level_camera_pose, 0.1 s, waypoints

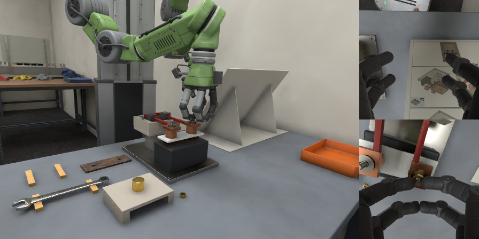R 58 147 564, 0 100 0, 54 0 84, 8, tips 18 -12 130, 18 12 130, -18 7 129, -18 -7 129. L 77 101 815, 0 100 0, 78 0 63, 71, tips 18 44 147, 18 -43 146, -18 -44 147, -18 44 146. Base. Camera 271, 1 25 97, 100 -5 0
R515537391500600500554500584008t500500500i500500500m500500500r500500500 L519525454500600500578500563071t500500500i500500500m500500500r500500500 B500500500

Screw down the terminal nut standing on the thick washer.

R512537390500600500597500525000t500502499i500495498m500499499r500501499 L519525454500600500577500563072r500501500 B501500500
